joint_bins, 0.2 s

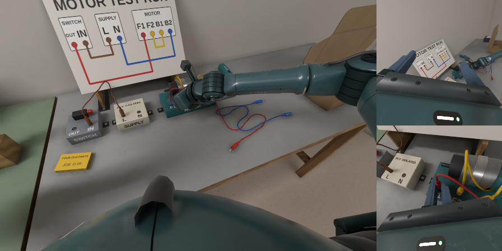R joints 87 34 -104 99 -131 31 46, 571 -23 61, 57 52 -63, 69 -73 1, 11. L joints 53 53 22 139 -97 88 2, 354 256 459, 87 -49 -7, -47 -77 -43, 110. Torso joints 370. Base. Head -9 49. Camera 107 -11 446, 65 -10 -75, -15 -99 0

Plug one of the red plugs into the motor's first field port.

128 128 128 128 129 128 127 1 127 128 129 128 128 128 128 255 128 128 128 128 128 128
